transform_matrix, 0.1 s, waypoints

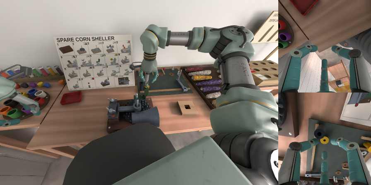R 476 -237 63, 0 0 -100, 82 -57 0, 40, tips 0 -28 147, 24 14 147, -24 14 147. L 395 267 148, 1 0 -100, -27 -96 -1, 45, tips 0 30 146, 27 -15 147, -26 -16 146. Base. Head -22 47. Camera 99 -30 429, 63 -26 -73, -37 -93 0
right matrix: 0.574 0.819 -0.002 0.476 0.819 -0.574 0.004 -0.237 0.002 -0.004 -1.000 0.063; gripper: 0.040; thumb: 0.000 -0.028 0.147; index: 0.024 0.014 0.147; middle: -0.024 0.014 0.147
left matrix: 0.963 -0.270 0.007 0.395 -0.270 -0.963 0.005 0.267 0.006 -0.006 -1.000 0.148; gripper: 0.045; thumb: 0.000 0.030 0.146; index: 0.027 -0.015 0.147; middle: -0.026 -0.016 0.146
base: 0.000 0.000 0.000
head: -0.384 0.821

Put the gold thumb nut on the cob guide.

right matrix: 0.575 0.818 0.001 0.478 0.818 -0.575 0.005 -0.238 0.004 -0.002 -1.000 0.061; index: 0.024 0.014 0.146; middle: -0.025 0.014 0.147
left matrix: 0.963 -0.270 0.007 0.395 -0.270 -0.963 0.005 0.267 0.006 -0.007 -1.000 0.148; gripper: 0.046; thumb: 0.000 0.031 0.146; middle: -0.027 -0.017 0.146
head: -0.381 0.821
